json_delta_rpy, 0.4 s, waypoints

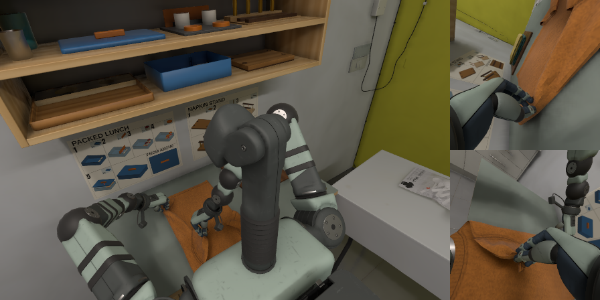R 370 -11 78, -8 -8 -99, 68 72 -11, 0, tips 13 33 106, 18 45 106, 4 43 107, -11 38 103. L 608 60 35, 27 -17 -95, -10 97 -20, 5, tips 13 -30 104, 18 -47 106, 3 -48 105, -11 -48 102. Base. Camera -167 189 800, 72 -42 -55, -53 -84 -6

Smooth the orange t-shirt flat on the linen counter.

{"right": {"position": {"x": 1.7, "y": -1.1, "z": 0.0}, "thumb": {"thumb_x": 1.5, "thumb_y": 23.3, "thumb_z": -7.5}, "index": {"index_x": -1.6, "index_y": -10.3, "index_z": -3.6}, "middle": {"middle_x": 0.3, "middle_y": -8.1, "middle_z": -4.0}, "ring": {"ring_x": 0.1, "ring_y": 0.5, "ring_z": -0.1}}, "left": {"position": {"x": 0.6, "y": -2.8, "z": -2.0}, "thumb": {"thumb_x": 0.1, "thumb_y": 0.2, "thumb_z": 0.0}, "index": {"index_x": 0.0, "index_y": 0.1, "index_z": -0.6}, "middle": {"middle_x": 0.0, "middle_y": -0.5, "middle_z": 0.0}, "ring": {"ring_x": 0.0, "ring_y": 0.4, "ring_z": 0.0}}, "base": {"forward": 0.0, "left": -0.1, "turn_left": 0.0}}
